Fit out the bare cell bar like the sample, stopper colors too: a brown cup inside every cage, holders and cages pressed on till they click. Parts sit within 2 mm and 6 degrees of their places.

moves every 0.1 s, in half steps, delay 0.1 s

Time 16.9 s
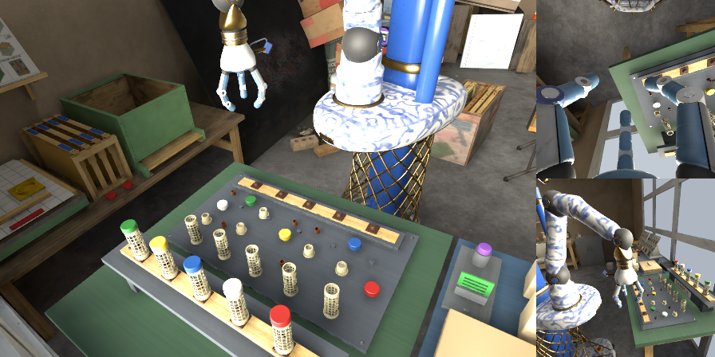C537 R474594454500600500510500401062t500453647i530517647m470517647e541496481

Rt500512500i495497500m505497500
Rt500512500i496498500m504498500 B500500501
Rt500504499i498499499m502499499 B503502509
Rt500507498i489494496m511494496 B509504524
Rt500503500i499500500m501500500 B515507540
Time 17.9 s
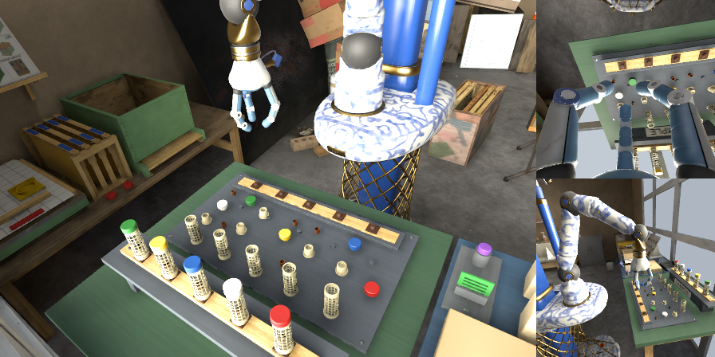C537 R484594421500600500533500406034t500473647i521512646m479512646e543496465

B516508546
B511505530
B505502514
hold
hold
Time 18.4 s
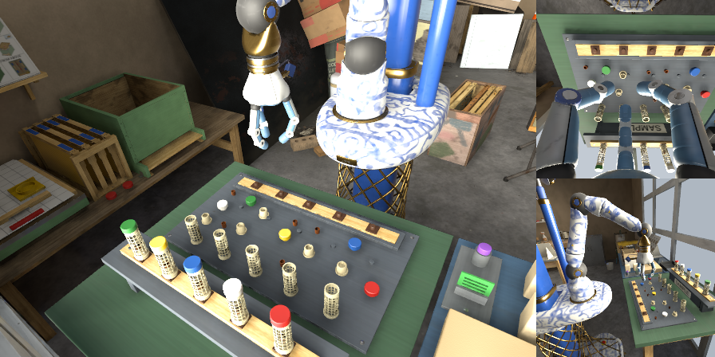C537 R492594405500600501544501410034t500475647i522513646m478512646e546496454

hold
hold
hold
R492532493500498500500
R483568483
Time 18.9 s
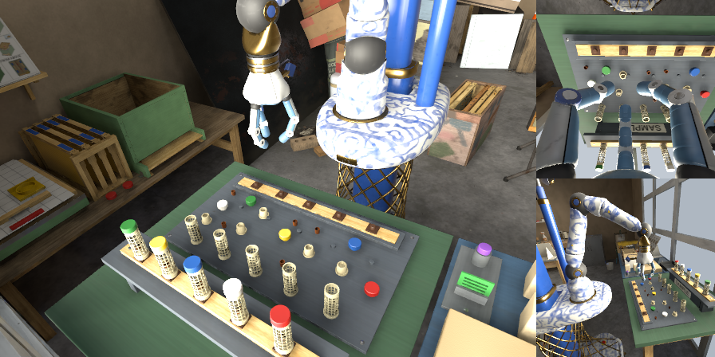C537 R492594405500600500544500410034t500475647i522513646m478512646e546496454

R480590480498496499500
R480598480497494501500
R479600482
R479598482499496502500
R483586483500496500500
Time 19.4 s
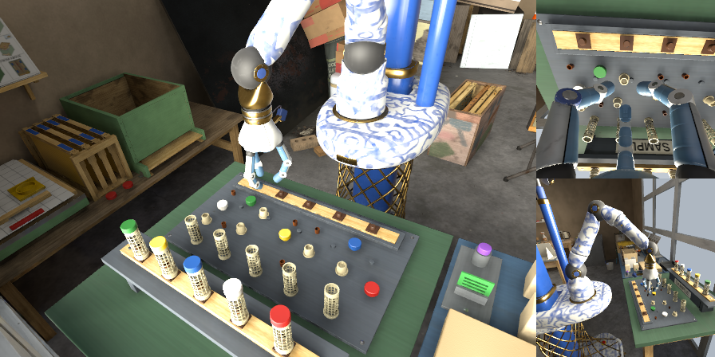C537 R486620400500600501548500412034t500475647i522513646m478512646e538504437

R486568486497496501500
R492538493497498501500e487522478
R496512499e499508491
hold
hold
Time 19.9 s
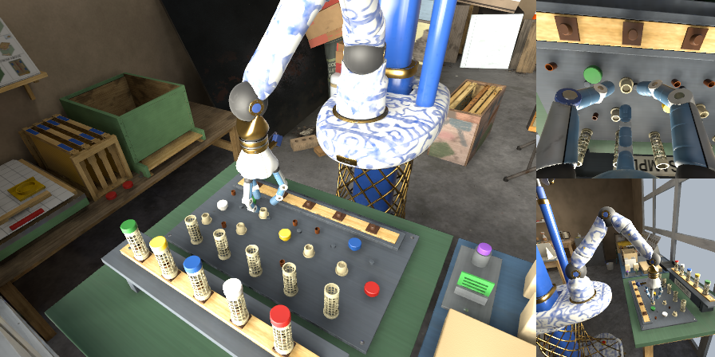C537 R483632397500600500550500413034t500475647i522513646m478512646e532512428

R501520498t500503500i499499500m502499500
R501540498t500505500i497498500m504498500
R498538499t500505500
R500522500t500505500i497498500m504498500
R500510500t500505500i497498500m504498500
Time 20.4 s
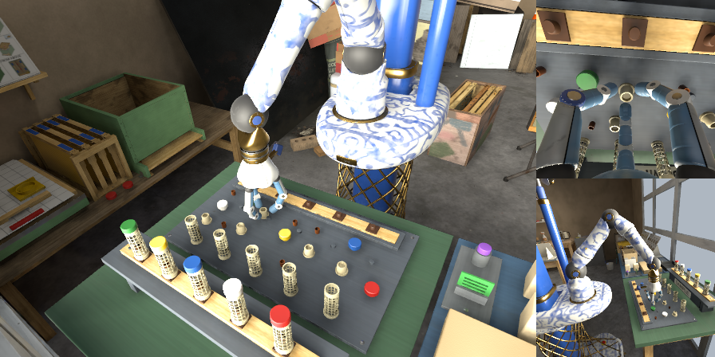C537 R483638397500600500550500413027t500480647i519511646m482510646e530515426

Rt500505500i497498500m504498500
Rt500505500i496498500m504498500
Rt500505500i496498500m504498500
Rt500501500i496498500m500499500
R502498501t500504498i497498498m504498498
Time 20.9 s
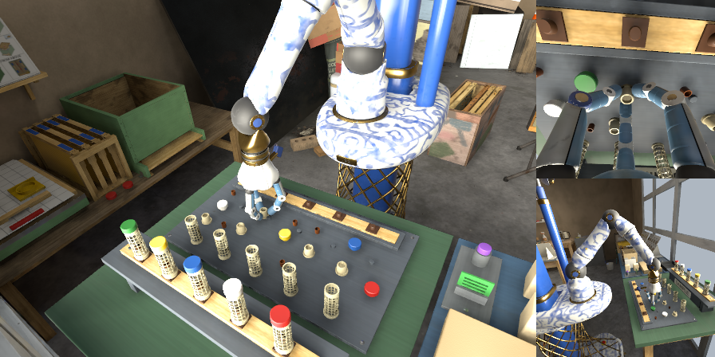C537 R483639397500600500550500413017t500486647i515509647m486508647e529516425

R502486501t500509495i490494494m511493494
R502474505t500512494i487492493m515492492
R520466528i488493493m514492492
R539468552t500510495
R547474559t500511495i487493493
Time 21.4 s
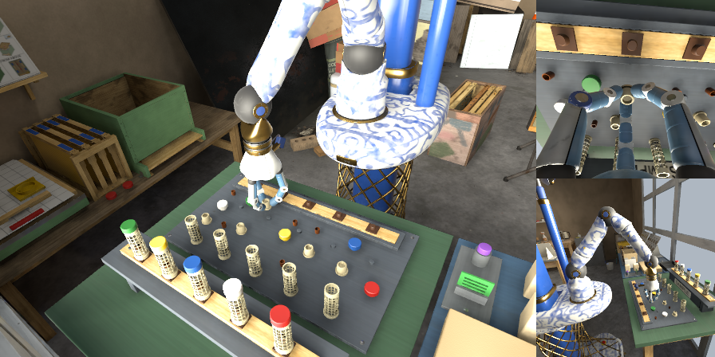C537 R486634401500600500549500413014t500487646i514508646m487508646e532512429

R543484553t500512494i485492492m515491491
R526492533t500513493i483491490m517490489
Rt500514493i482490490m518489489
hold
hold
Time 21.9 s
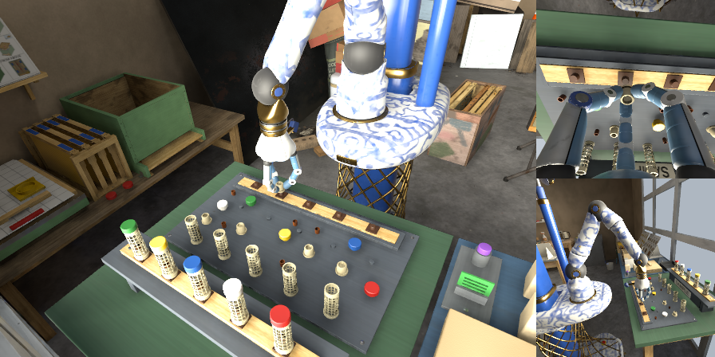C537 R494631410500600500549500413013t500487646i514508646m487508646e537504438

R501506509
R505512517499500497500
R503514514
R500512506
R500512500e498506487
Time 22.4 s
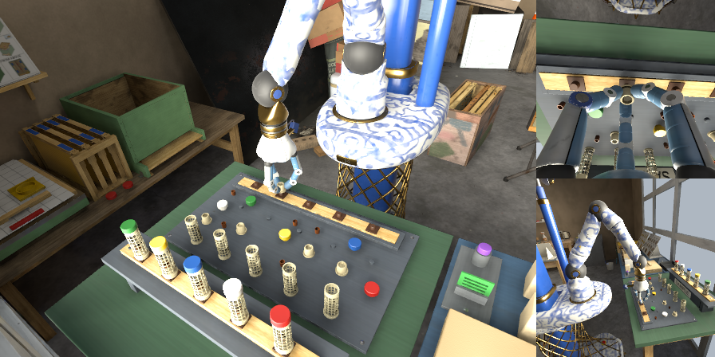C537 R494633413501600499549499413013t500487646i514508646m487508646e535505438

R502514501
R502514501
R499514502
R500514500
R500516500
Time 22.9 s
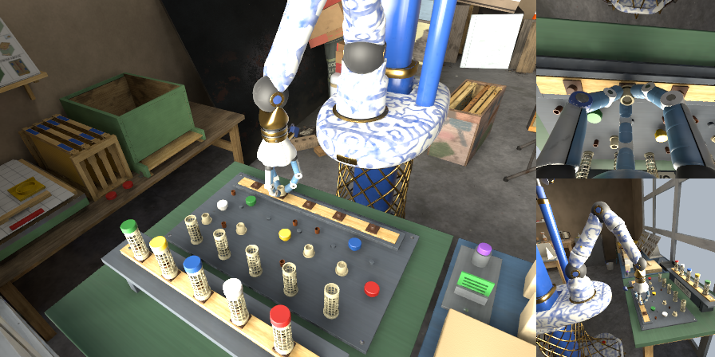C537 R494636413501600499549499413013t500487646i514508646m487508646e534506435

hold
hold
R500504500t500511495i487492493m514492493
R500500500t500504498i495497498m505497498
Rt500499500i501500500m499500500
Rt500499500i501501500m499500500
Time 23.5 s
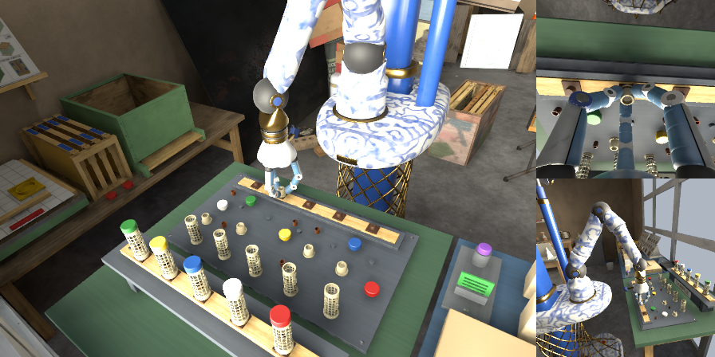C537 R494636413501600499549499413015t500487646i515508646m487508646e534507435

Rt500498500i501501500m499501500
R500498500t500498500i501501500m498501500
R500486500t500493500i505503500m495503500
R500472500501500503500t500490500i507504500m493504500
R500466500t500492500
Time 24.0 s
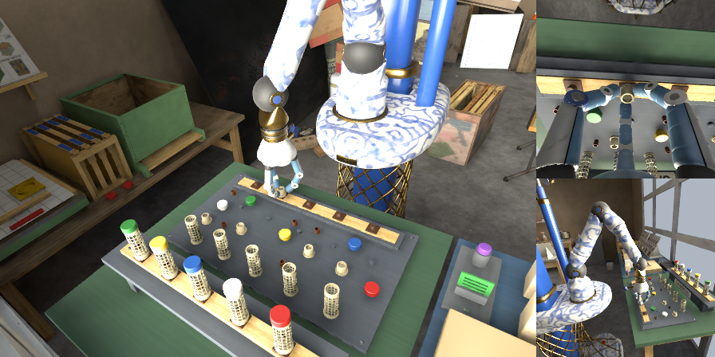C537 R494635413501600499549499413025t500481647i519511646m482510646e534506436

R496468499i502501500m497502500
R468476489500504500500
R439484476500508500500
R418494467501512498500
R409502463500512500500
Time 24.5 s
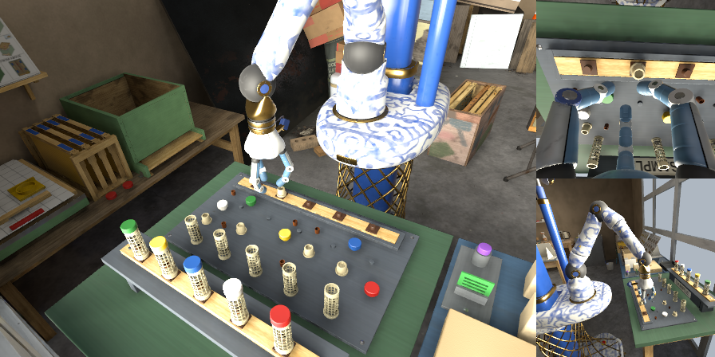C537 R485628409500600500546500411035t500475646i522513646m478513646e535505437

R403506463499512502500e453548458
R405508464499512502500
R405510462499512502500
R407512464499512502500
R418514469497510501500
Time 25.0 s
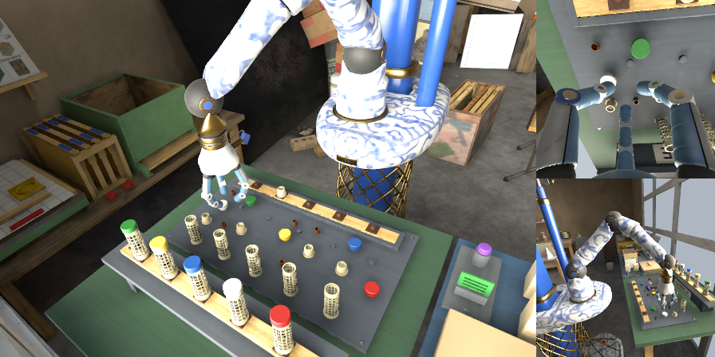C537 R460630399500600501536501407034t500475646i522513646m478513646e521518426

R435512475497508501500
R464506487
R489502496
hold
hold
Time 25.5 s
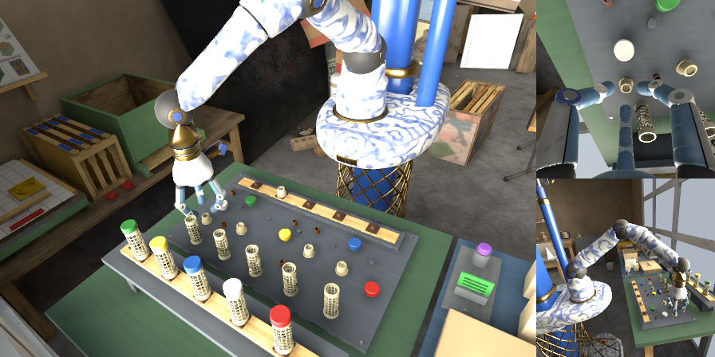C537 R448632395500600500531500405034t500475646i522513646m478513646e512528423

R500520500t500503500i498499500m502499500
R500538500t500505500i497498500m504498500
R500538500i497498500m504498500
R500524500t500505500i496498500m504498500
R500510500t500505500i496498500m504497500
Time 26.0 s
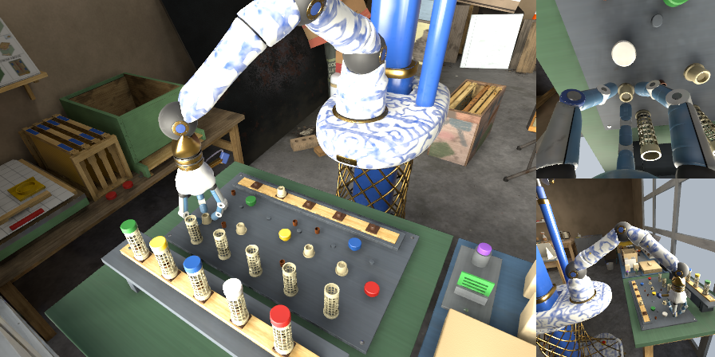C537 R448638395500600500531500405027t500480646i519511646m482511646e511531422

Rt500505500m504497500
Rt500505500i496498500m504497500
Rt500505500i496498500m504498500
Rt500501500i500499500m501500500
R500498500t500505497i493496496m508496496
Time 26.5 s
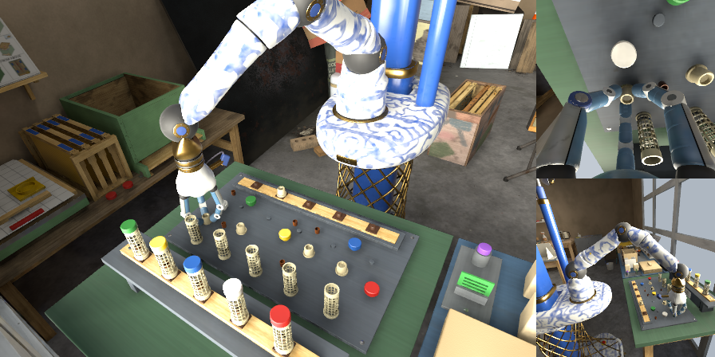C537 R448639395500600500531500405017t500486647i515509647m486508647e510531422

R500486500t500511494i486492492m515491491
R503472503t500515492i482489489m519489488e515486501
R524464521
R546464544
R563470561t500513493
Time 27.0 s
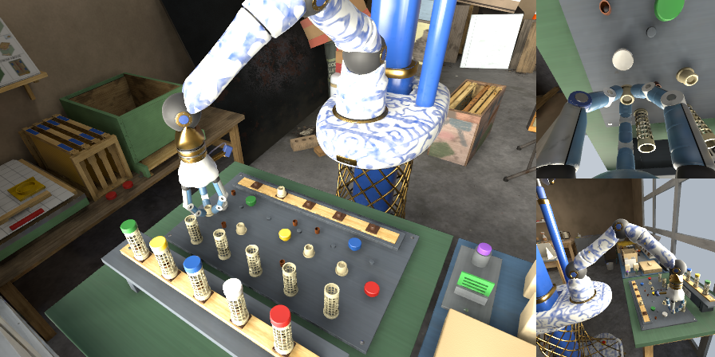C537 R452633398500600500531500405014t500487646i514508646m487507646e513527423

R573480571
R577488574
R577494574
R568502565
R554508551e522476521
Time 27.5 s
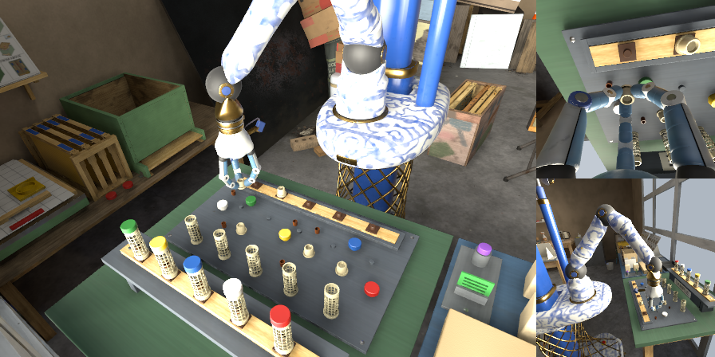C537 R471629416499600499531499405013t500487646i514508646m487507646e525510435

R530508530
hold
hold
hold
R504506508
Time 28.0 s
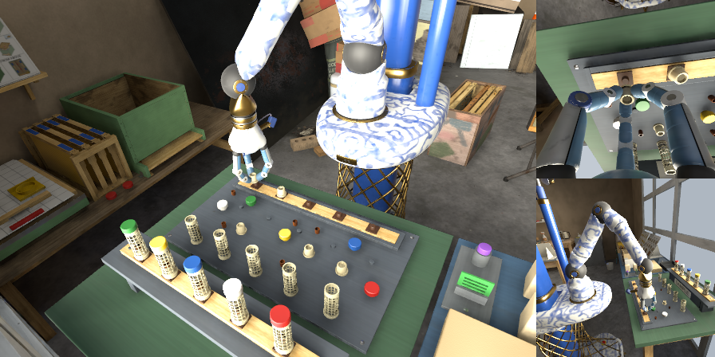C537 R476631422500600500531500405013t500487646i514508646m487507646e528507438

R507512515
R506514513i482491490
R502512505
R499512502
R500514500
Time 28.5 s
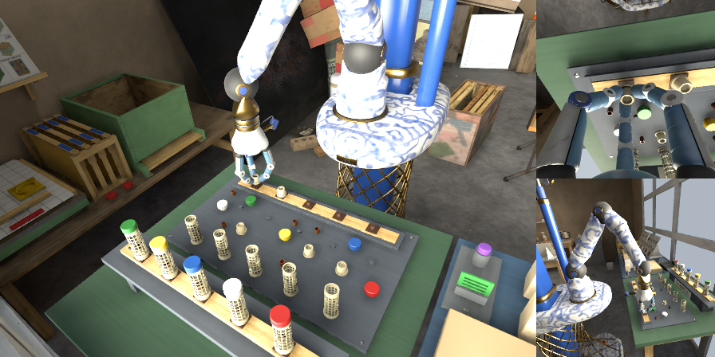C537 R478634424500600500531500405013t500487646i514509646m487507646e527508438

R500514500
R500514500
R500514500
R500516500
hold
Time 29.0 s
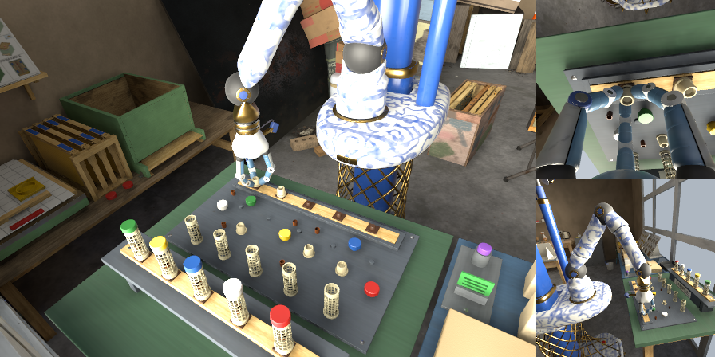C537 R477636424500600500531500405013t500487646i514509645m487507646e525509437

R500508500
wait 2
R500504500t500507497i491495496m509495496
R500500500t500501500i499500500m501500500
Rt500499500i501500500m499500500
Rt500499500i501501500m499501500
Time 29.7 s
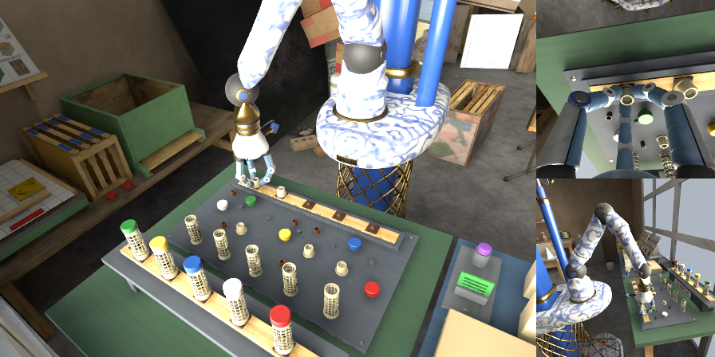C537 R478636424500600500531500405016t500486646i515509646m486507646e525509437

Rt500498499i501501499m499501499
R500498500t500497500i502501500m498501500
R500486500t500490500i508504500m493504500
R498474495
R489462471500502500500i504502500
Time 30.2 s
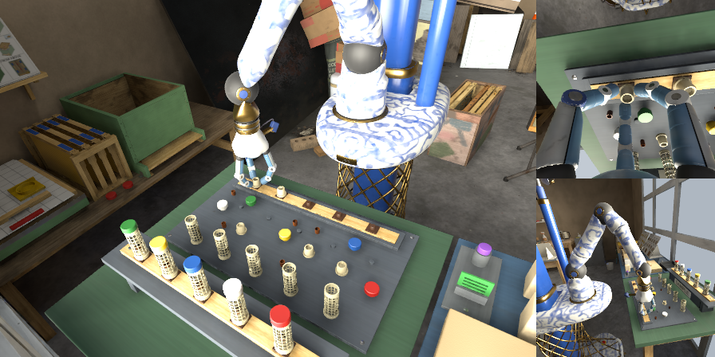C537 R477635424500600500531500405028t500479646i520512646m481510646e525508437

R478458441500504500500i501500501
R475468415500506500500
R479484399500506500500e506532449
R484504390500506500500m500501500
R488518392500506500500
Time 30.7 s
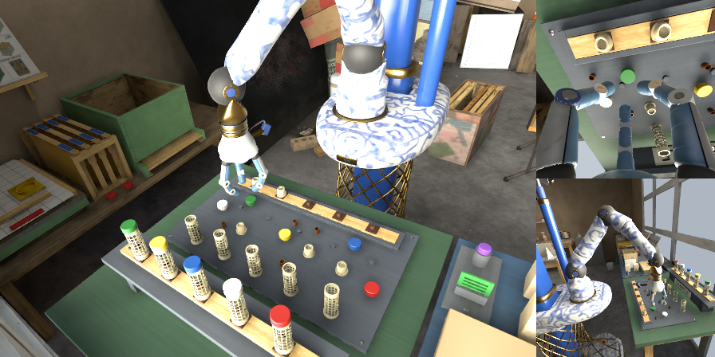C537 R472627404500600500527500404035t500475646i522513647m478512646e529511431

R491524406
R492520427497502501500
R496512458497502501500
hold
hold
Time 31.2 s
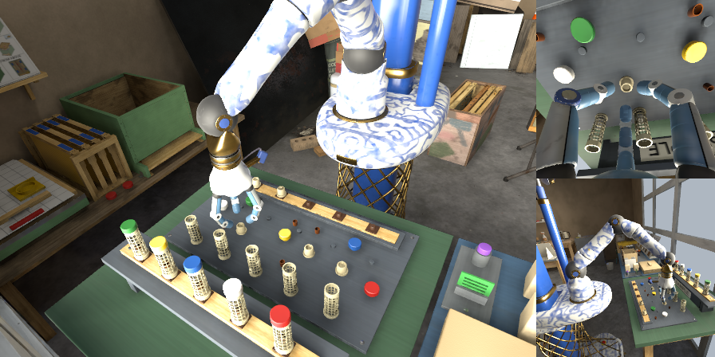C537 R470632385500600501524501403035t500475646i522513647m478513646e527522419

hold
R499520502t500502501i497499500m502499501
R501540503t500504501i495497500m504498501
R502538501t500504500m504498500
R500524500t500506500i495497500m505497500
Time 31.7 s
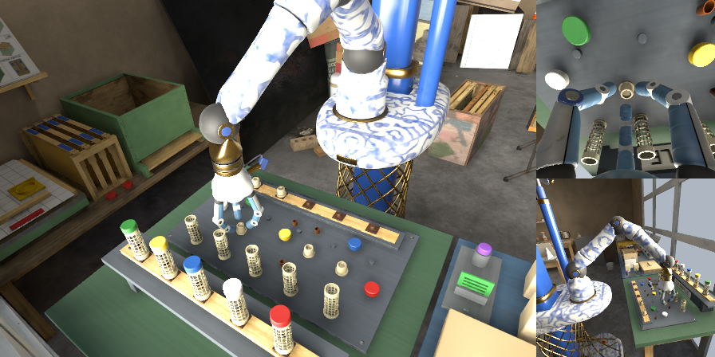C537 R471637385500600500524500403029t500478647i519511647m480512647e526524418

Rt500506500i495497500m505497500
R500502500t500505500i495497500m505497500
Rt500505500i495497500m505497500
R500500500i497498500m501499500
Rt500506497i492496496m508495496
R500498500t500511494i485492491m515491491
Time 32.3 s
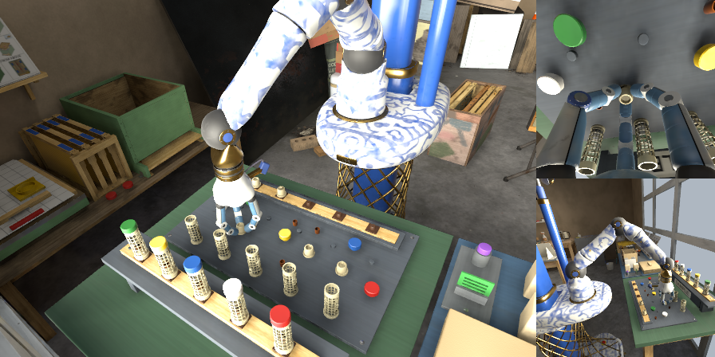C537 R471639385500600500524500403016t500484648i514508648m485509648e525525417

R500486500t500515491i480489486m520488486
R506474502i482489488m520489487
R533470514m519489488e531470513
R565472525t500514493e550456522
R589476532e559448530
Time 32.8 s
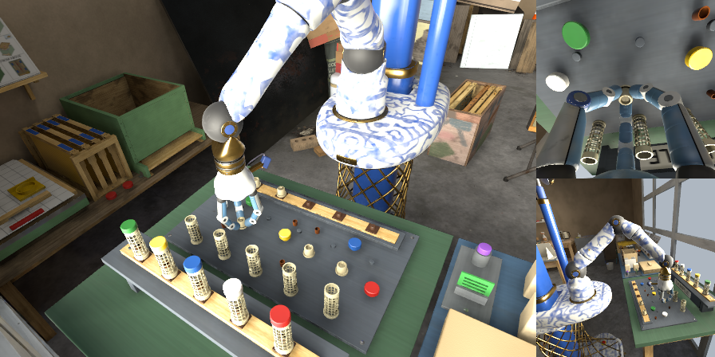C537 R473635386500600500524500403013t500486646i512507646m487508646e528522419

R601482538
R605488540
R603492539
R588496534
R571500527
